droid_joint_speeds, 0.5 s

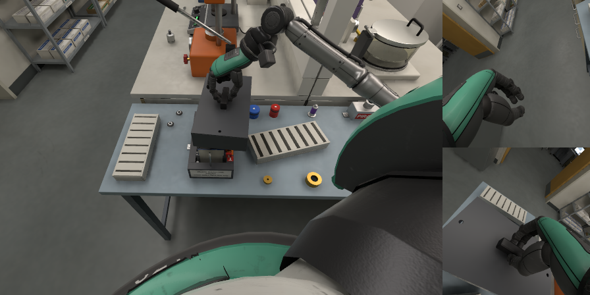R joints 24 55 -18 104 80 -75 -31, 456 -262 236, -2 1 -100, 58 82 0, 13, tips 15 34 123, 24 61 125, 6 61 124, -10 43 56, -22 42 51. L joints -10 36 37 127 49 -92 -3, 362 428 278, 1 2 -100, -100 0 -1, 9, tips 14 -35 124, 23 -59 126, 6 -59 125, -10 -41 66, -21 -40 59. Torso joints 440. Base. Head -29 54. Camera 64 -36 629, 51 -28 -81, -48 -88 0

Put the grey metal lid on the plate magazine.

[0.20, -0.18, -0.15, -0.13, -0.03, -0.09, -0.11, 1.00, 0.000, 0.000, 0.000, 0.000, 0.000, 0.000, 0.000, 0.000, 0.000, 0.000, 0.000, 0.000, 0.000, 0.000, 0.000, 0.00, 0.00, 0.00, 0.00, 0.00, 0.00, 0.00, 0.91, 0.000, 0.000, 0.000, 0.000, 0.000, 0.000, 0.000, 0.000, 0.000, 0.000, 0.000, 0.000, 0.000, 0.000, 0.000, 0.000, 0.000, 0.000, 0.000, 0.00, 0.00]
